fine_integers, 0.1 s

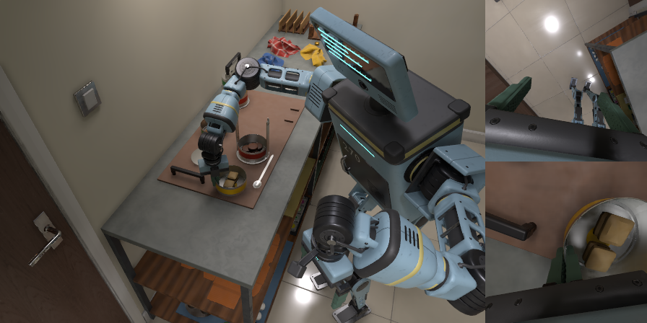R 529 -311 47, 0 -1 -100, -98 18 0, 3. L 498 340 358, 0 0 -100, 0 -100 0, 110. Base. Camera 779 627 1077, -27 -67 -69, -92 40 -4
52871,-31140,4721,20081,-24116,59,347,49802,34017,35808,31379,6,-7,11000,0,0,0

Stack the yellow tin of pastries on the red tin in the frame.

52896,-31138,4737,20066,-24136,72,0,49805,34012,35806,31379,5,-8,11000,5,2,1
